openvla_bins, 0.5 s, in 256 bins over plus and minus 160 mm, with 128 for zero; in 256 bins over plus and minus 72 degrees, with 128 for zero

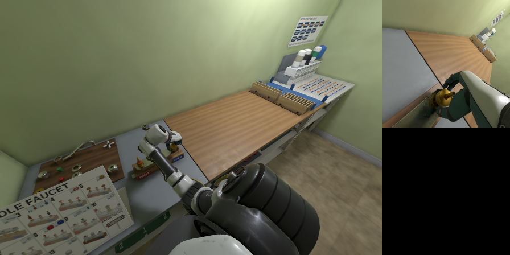R -106 108 758, 0 74 68, 55 -56 62, 46, tips 15 15 125, 23 77 125, 6 76 125, -10 42 57, -22 41 52. Base. Head -48 42. Camera 689, 0 -74 -67

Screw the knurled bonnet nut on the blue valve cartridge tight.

129 128 128 128 58 64 125 128 129 128 128 127 128 128 128 128 128 128 131 128 127 131 128 128 128 128 128
